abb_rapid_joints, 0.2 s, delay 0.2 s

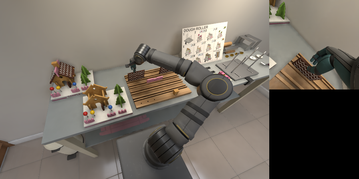R joints 75 56 100 108 -79 59 43, 524 -24 994, 0 0 -100, 100 1 0, 16, tips 13 25 105, 18 54 105, 4 53 105. Torso joints 503. Base. Head -18 52. Camera 11 135 1468, 59 -19 -79, -31 -95 0
MoveAbsJ [74.6,56.3,99.8,108.2,-79.3,58.6,42.7], vmax, fine, tool0;
g_MoveTo 15.8;
Set_thumb [13.2,25.3,104.8];
Set_index [18.2,53.8,105.3];
Set_middle [3.6,53.5,105.4];
Set_torso [503.0];
Set_base [0.0,0.0,0.0];
Set_head [-18.0,52.0];

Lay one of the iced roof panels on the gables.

MoveAbsJ [74.3,58.7,96.0,105.6,-81.1,56.5,39.3], vmax, fine, tool0;
g_MoveTo 15.7;
Set_thumb [13.2,25.4,104.8];
Set_index [18.1,54.5,105.4];
Set_middle [3.5,53.4,105.4];
Set_base [-0.1,0.0,0.0];
